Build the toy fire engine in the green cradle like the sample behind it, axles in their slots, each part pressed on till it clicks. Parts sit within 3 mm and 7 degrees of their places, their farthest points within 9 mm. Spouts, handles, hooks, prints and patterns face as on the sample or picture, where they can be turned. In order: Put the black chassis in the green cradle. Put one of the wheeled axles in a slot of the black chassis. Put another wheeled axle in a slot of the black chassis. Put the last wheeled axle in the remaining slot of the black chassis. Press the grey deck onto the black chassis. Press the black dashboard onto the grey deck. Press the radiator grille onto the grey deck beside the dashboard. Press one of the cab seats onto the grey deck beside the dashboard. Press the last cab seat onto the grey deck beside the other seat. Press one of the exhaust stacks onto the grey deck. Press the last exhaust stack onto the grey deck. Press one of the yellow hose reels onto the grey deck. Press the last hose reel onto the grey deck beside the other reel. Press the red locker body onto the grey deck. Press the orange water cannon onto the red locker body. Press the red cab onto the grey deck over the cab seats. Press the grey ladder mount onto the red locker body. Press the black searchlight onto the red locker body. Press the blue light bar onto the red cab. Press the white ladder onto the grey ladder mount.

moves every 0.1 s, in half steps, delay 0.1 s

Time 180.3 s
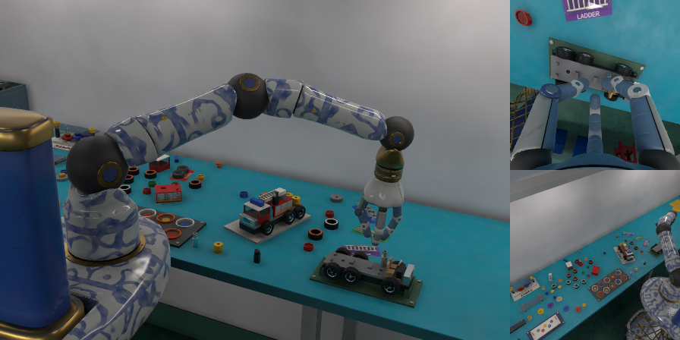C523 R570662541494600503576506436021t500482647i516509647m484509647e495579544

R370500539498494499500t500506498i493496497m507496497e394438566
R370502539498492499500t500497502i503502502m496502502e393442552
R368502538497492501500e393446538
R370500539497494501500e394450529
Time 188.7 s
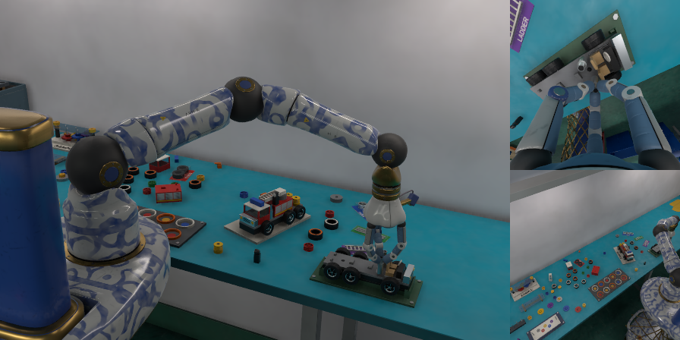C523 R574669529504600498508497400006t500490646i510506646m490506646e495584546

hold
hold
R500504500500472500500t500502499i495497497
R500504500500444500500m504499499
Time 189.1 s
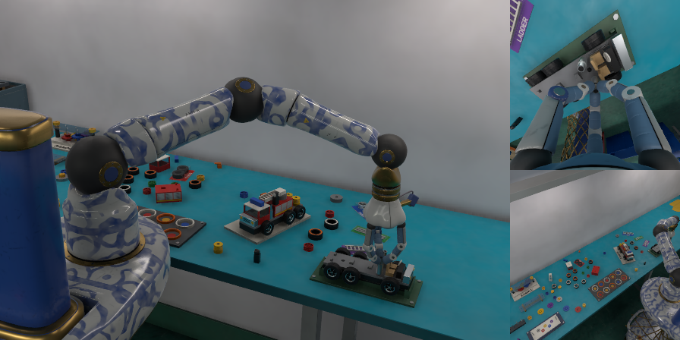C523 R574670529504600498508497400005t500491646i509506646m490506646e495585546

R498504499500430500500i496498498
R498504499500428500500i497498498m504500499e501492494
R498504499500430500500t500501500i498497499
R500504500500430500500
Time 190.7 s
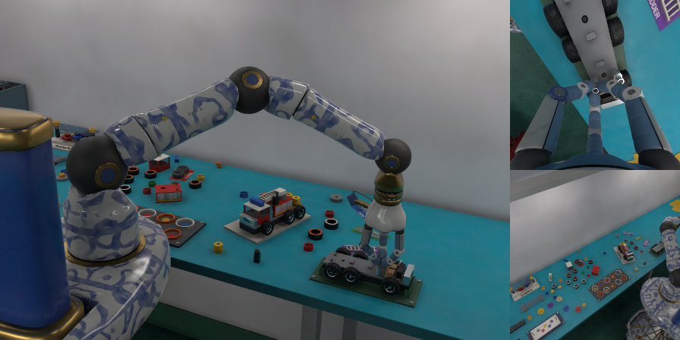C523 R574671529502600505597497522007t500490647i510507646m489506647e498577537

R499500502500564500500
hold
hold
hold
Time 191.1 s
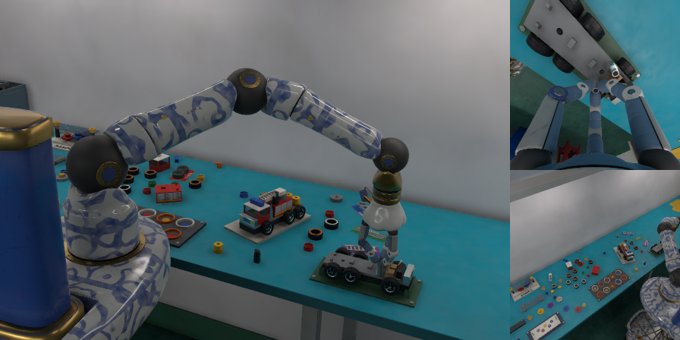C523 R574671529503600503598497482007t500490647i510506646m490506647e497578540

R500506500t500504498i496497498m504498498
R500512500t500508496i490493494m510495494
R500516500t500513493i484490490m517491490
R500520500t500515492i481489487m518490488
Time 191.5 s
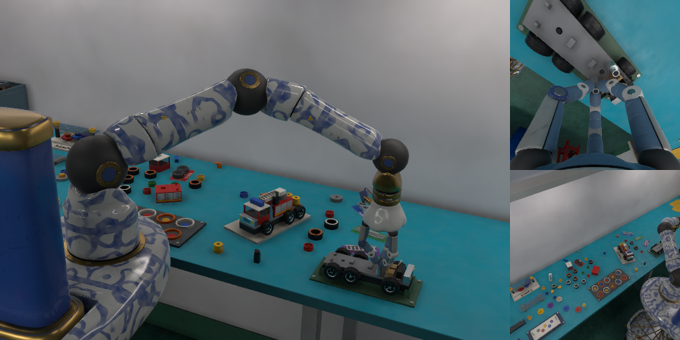C523 R574671529504600503598497482005t500490646i510506646m490506646e497579540

R500524500i482489488
R500526500
R500526500t500514492m518489489
hold
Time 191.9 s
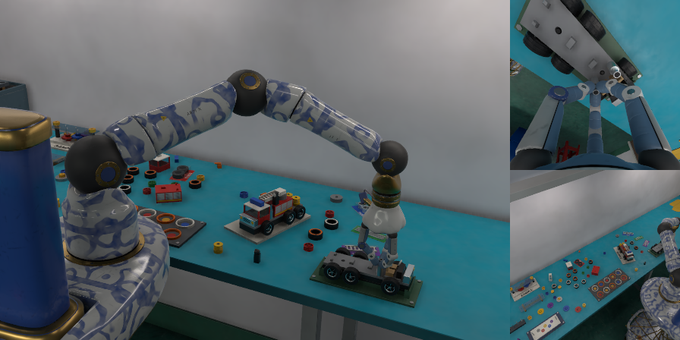C523 R574672529504600504598497482003t500491646i509505645m491505645e498579540

hold
R500516500t500511494i487492492m514492492
R500510500t500504499i495497498m505497498
R500506500t500499500i501500500m499500500
R500502500t500499500m499501500
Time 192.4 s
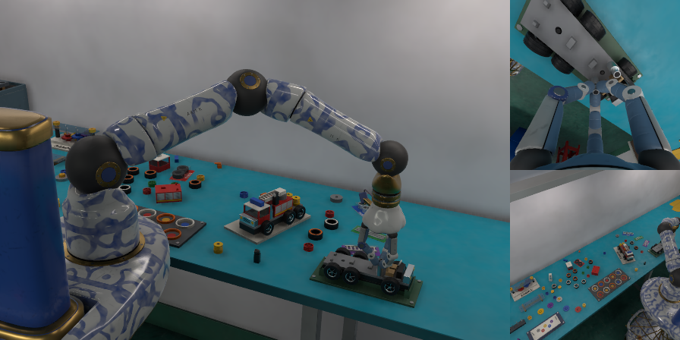C523 R574672529504600504598497482005t500491646i510506645m491506645e498579540

R500502500t500498500i501501500m499501500
Rt500498500i501501500m499501500
Rt500493500i505503500m495503500
Rt500492500i508504500m492504500
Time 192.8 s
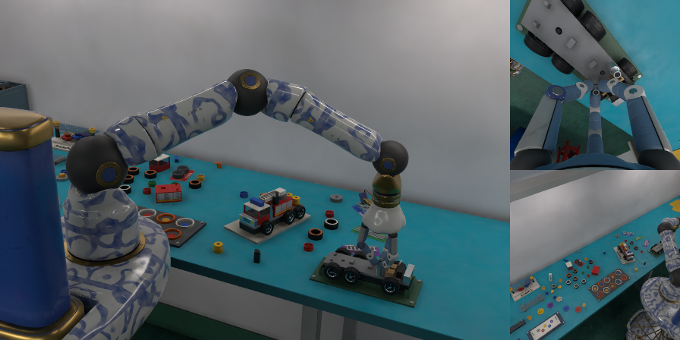C523 R574672529503600503598497482009t500488646i512507645m489507645e498579540

Ri506503501m494503501
Rt500496500i503502501
R500498500
R500486500t500499501
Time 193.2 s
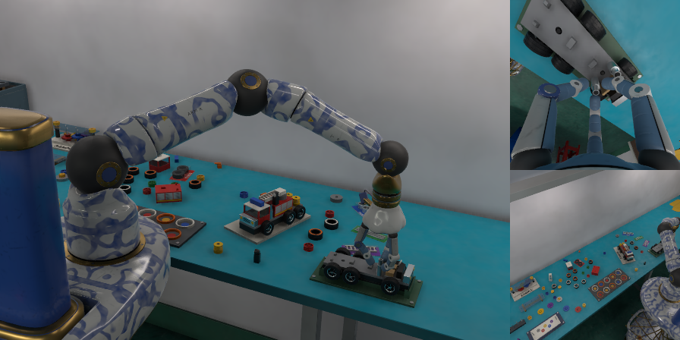C523 R574672529503600503598497482024t500480646i518510646m482510646e498579540

R497470501
R480452507
R458448518t500497500i503501500m497502500e460452526
R424462533499492502500e439446543
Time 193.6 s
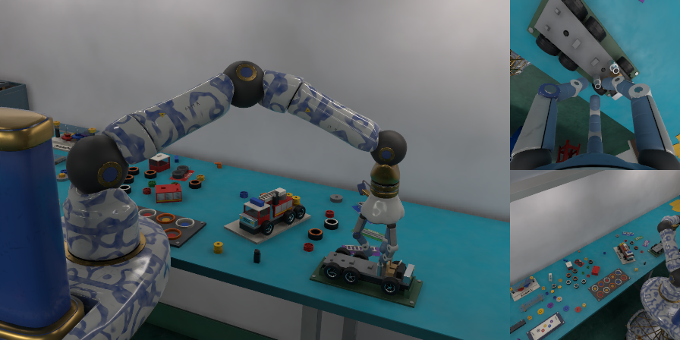C523 R571665530504600504598497482025t500480647i518510646m482510646e495575540

R395484544499484502500
R380496549499478502500t500498500
R375500551496472502500
R375502551495470504500e411450532
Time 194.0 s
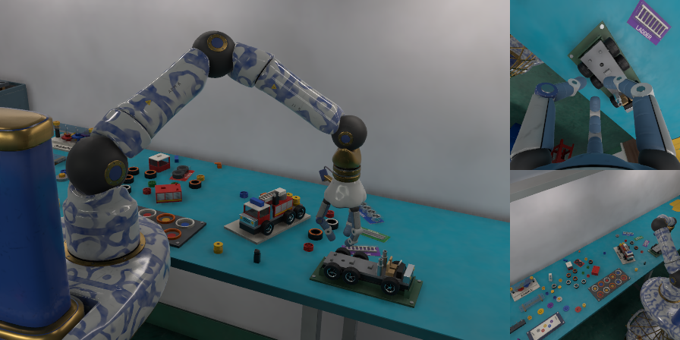C523 R550661538503600504600497494031t500476647i520511646m479512646e480561549

R374502553496468502500e409454527
R375502551496468502500e409454515
R376500549496468502500e411456507
R375500551498468503500e412460501
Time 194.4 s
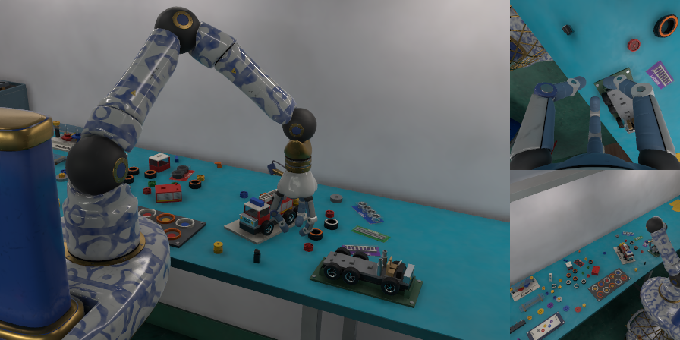C523 R524661549502600501599498517032t500476647i520511646m479512646e461550554

R376502552498468503500
R377510550496470502500
R381518548496470502500
R393536543497474501500
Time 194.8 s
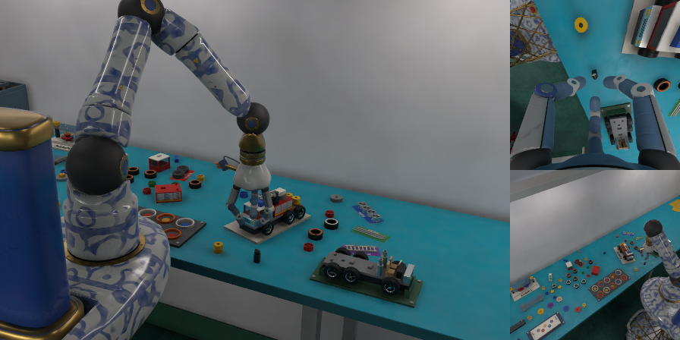C523 R498663559501600500592499539032t500476647i520511646m479512646e442542554

R413550536499480502500e462514518
R442558525499488502500e484526528
R464558514
R484544507
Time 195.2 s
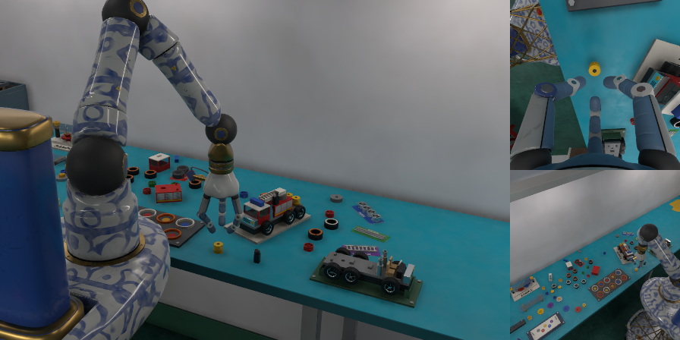C523 R482673566501600498587500550032t500476647i520511646m479512646e434544557

R495528502
R500514500
R500504500
hold
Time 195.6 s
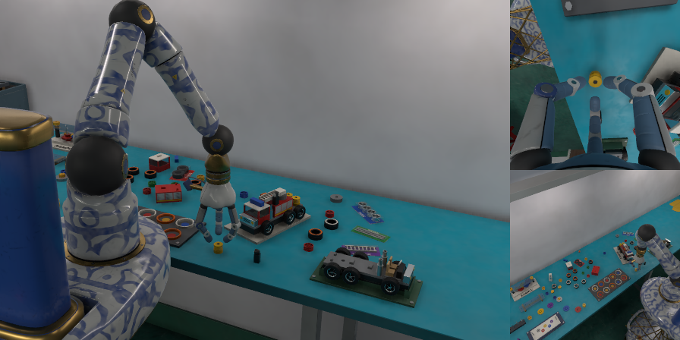C523 R481679566501600499587500550032t500476647i520511646m479512646e436548560

hold
R500510500
R502520501
R502524501
R500524500
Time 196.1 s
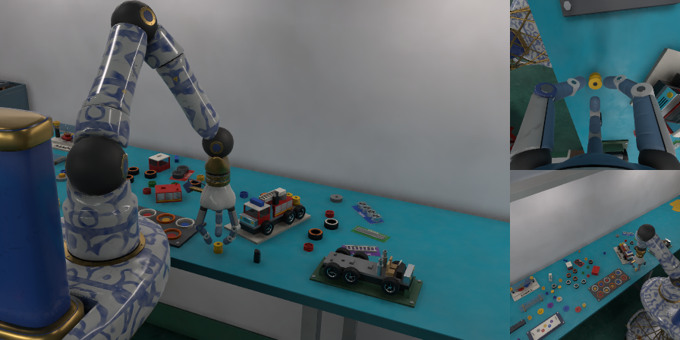C523 R481681566501600499587500550032t500476647i520511646m479512646e437549561

R501520498
R500514500
hold
hold
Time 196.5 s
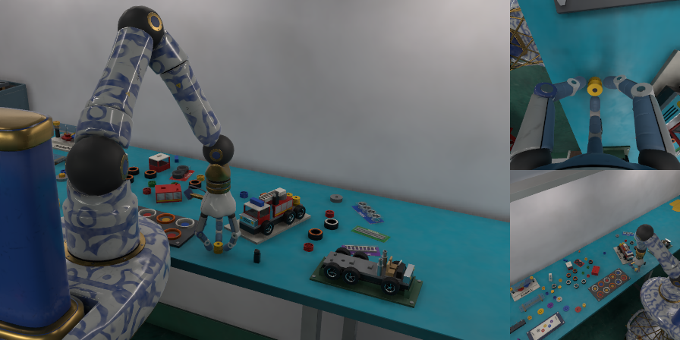C523 R481685566501600498587500550032t500476647i520511646m479512646e440551562

hold
Rt500506500i496498501m504498501
hold
Ri496498500m504498500
Rt500506500i495497500m505497500
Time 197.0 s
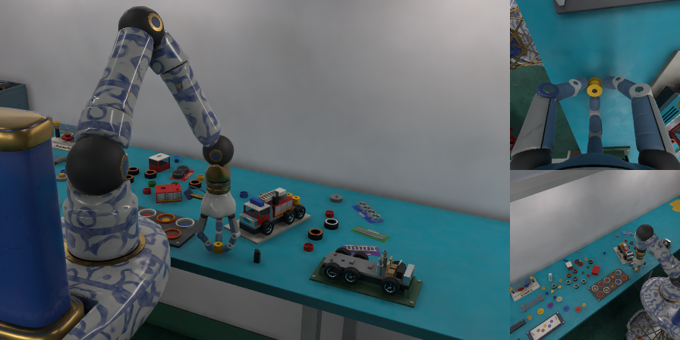C523 R481685566501600499587500550026t500480647i518510647m481511647e440551562

Rt500505500i495497500m505497500
Rt500503500i497499500m503498500
Rt500505497i493496496m507496496
Rt500510495i487493492m513492492
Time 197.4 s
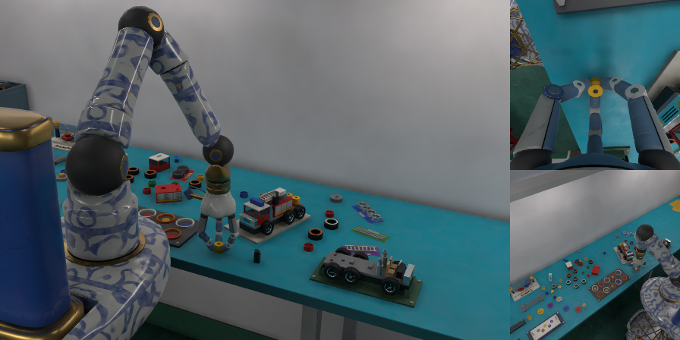C523 R481685566501600499587500550020t500483648i516509648m484510648e440551562

Rt500513493i483490489m517490489
hold
Ri485491491
hold
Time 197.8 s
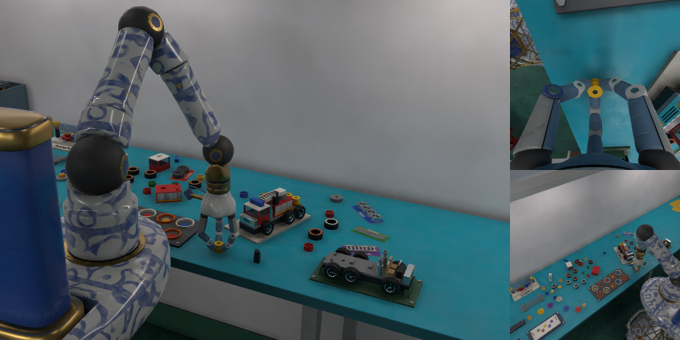C523 R481685566501600499587500550017t500484646i514508646m485509646e440551562

hold
R501486498
R504468498
R515446494
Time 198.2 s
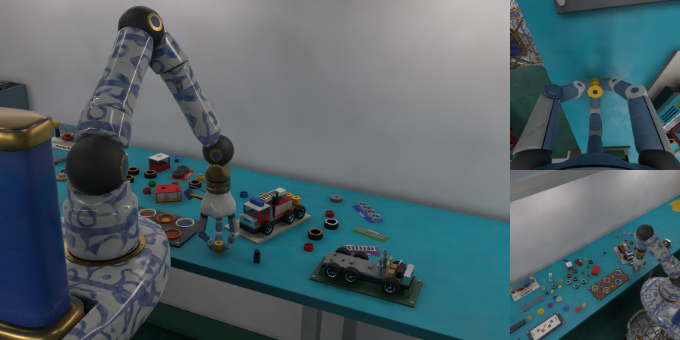C523 R481684566501600499587500550017t500484646i514508646m485509646e440551562

R531432490
R562428484500506500500e498476478
R589432477499516502500
R612452474497524501500
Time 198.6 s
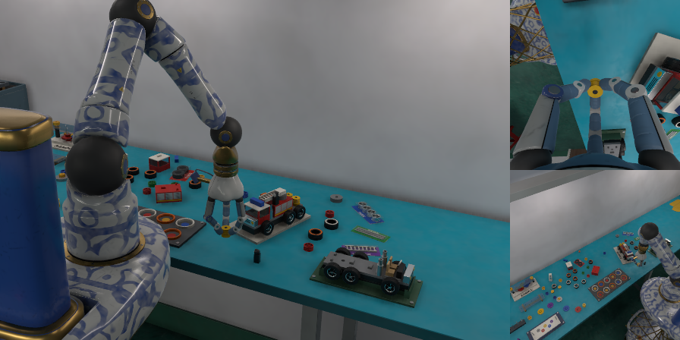C523 R488671564501600499587500549017t500484646i514508646m485509646e438544557

R623472469497530501500
R629488467498534499500e578544517
R630496466500536500500e583552515
R629500467500534500500i484493491m515490491
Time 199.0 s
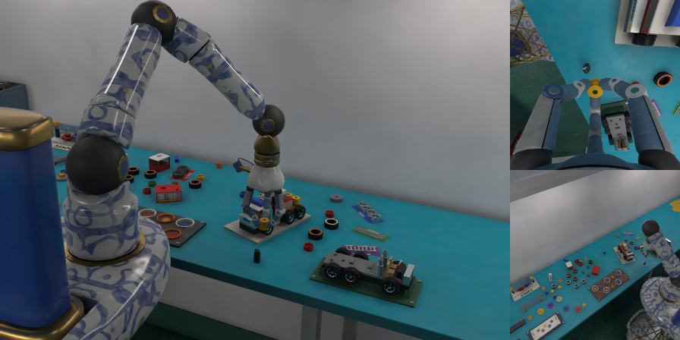C523 R512664558499600498596501530017t500484646i514508646m485509646e450549558

R628500469500532500500
R618502470498530499500
R605504472499526497500
R583516480501516498500
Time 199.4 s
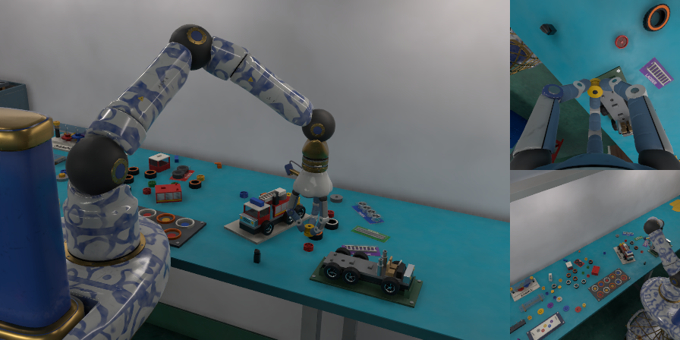C523 R538664552498600497600503506017t500484646i514508646m485509646e469561558

R558526487501508498500e549544491
R532530493e526534499
R513524498i485492492
R502514501
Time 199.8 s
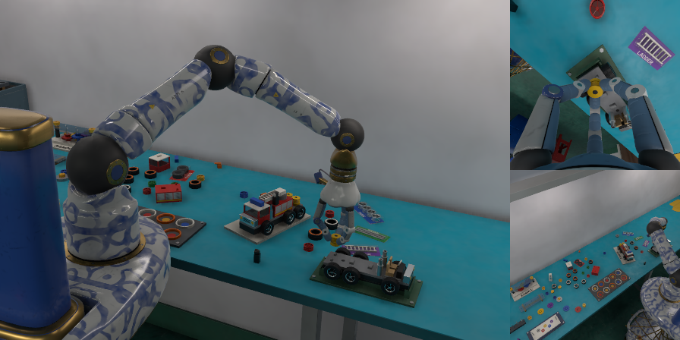C523 R552669548498600497600502498017t500484646i514508646m485509646e480570555

hold
hold
hold
R499504502t500509495i489493494m512493494
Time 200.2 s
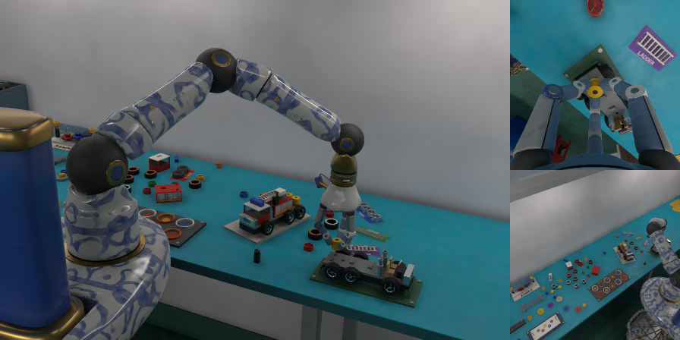C523 R552671548498600498600502498017t500484646i514508646m485509646e481571555

R499510502503500499500t500507496i492495496m509494495
R499512502t500506497i494496497m507495496
R500512500t500505498i495498498m505496497
R500512500t500504498i496498498m505497498
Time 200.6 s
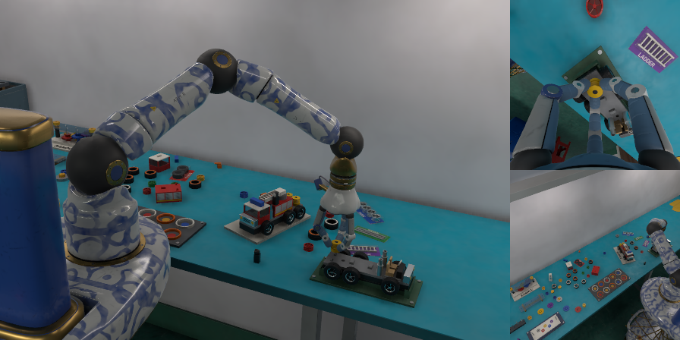C523 R552673549499600499600501498018t500484646i515508646m485509646e481572555

R500512500m504497498
R500510500t500503499i497498499
R500510500m503498499
Ri498498499
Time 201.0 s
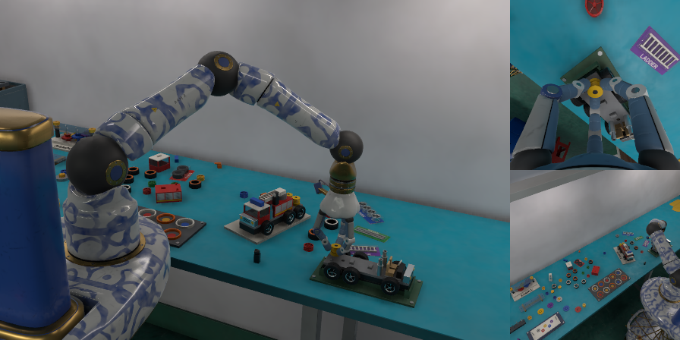C523 R552675549499600499600501498019t500483646i515509646m484509646e482573556

Rt500503499
Ri498499499
hold
R500502500500506500500
R500502500500528500500
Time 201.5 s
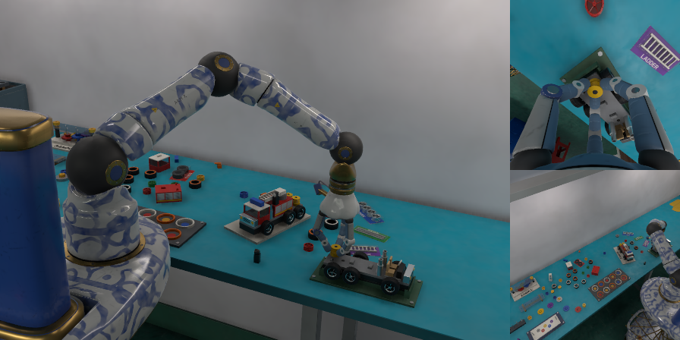C523 R552675549499600499600501498019t500483646i515509646m484509647e482573556

R500502500499552502500
R500502500501564503500
R502502501502562501500e497516510
R500500500500538500500
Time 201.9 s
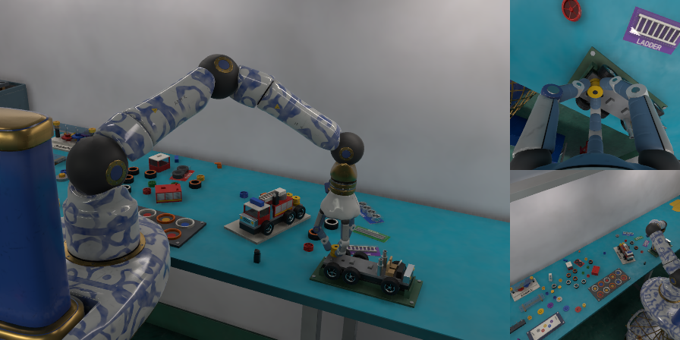C523 R552676549498600499593502462019t500483646i516508646m485510647e482575556

R499500502500504500500
R500500500500474500500
R500500500500456500500
R500500500500466500500t500502499i497501499m502497498
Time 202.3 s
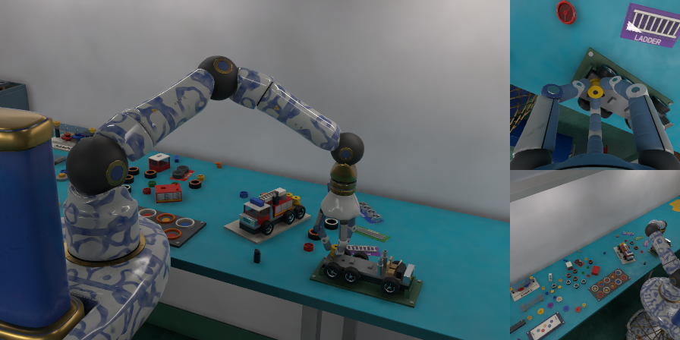C523 R552676549498600499593502464019t500484646i516508646m484510647e481576557

hold
R500500500500498500500
hold
Rt500503499i496499499m505496498
